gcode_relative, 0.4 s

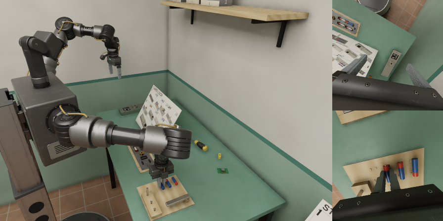R 399 -358 21, 0 0 -100, 97 -24 0, 13. L 537 335 365, 0 0 -100, 0 100 0, 110. Base. Camera -83 -1002 874, 54 69 -48, 79 -62 1

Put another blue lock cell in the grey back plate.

T1 G91 G1 X7.3 Y27.1 Z34.6 A0.1 B-0.1 C-14.9 S0.0
